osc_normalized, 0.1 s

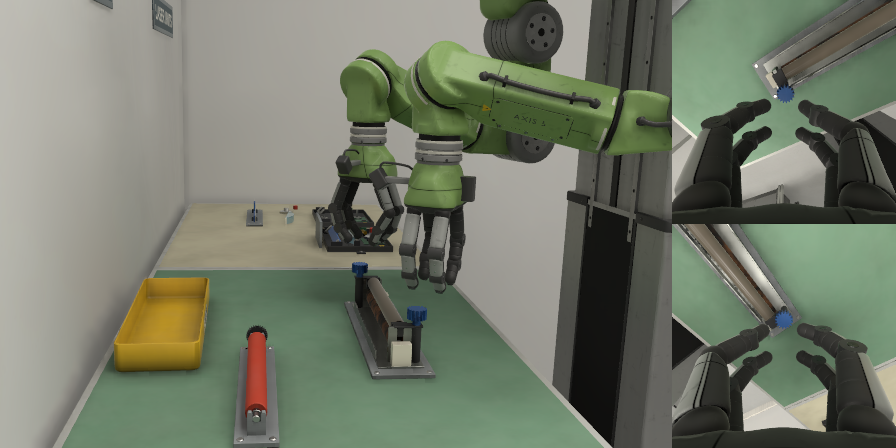R 280 -155 131, 0 0 -100, 78 -63 0, 30, tips 18 -23 147, 18 23 147, -18 23 147, -18 -23 147. L 251 114 131, 0 0 -100, -58 -82 0, 30, tips 18 23 147, 18 -23 147, -18 -23 147, -18 23 147. Base. Camera 543 993 377, -18 -96 -19, -98 18 2

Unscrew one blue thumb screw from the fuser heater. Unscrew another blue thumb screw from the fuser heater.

[0.000, -0.005, -0.051, 0.000, 0.001, 0.055, 0.55, 0.000, 0.000, 0.000, 0.000, -0.006, -0.003, 0.000, -0.012, -0.003, 0.000, 0.000, 0.000, 0.001, 0.007, -0.051, 0.000, 0.001, -0.097, 0.56, 0.000, -0.007, 0.000, 0.000, 0.017, -0.002, 0.000, 0.017, -0.002, 0.000, -0.017, -0.002, 0.000, 0.000, 0.000]
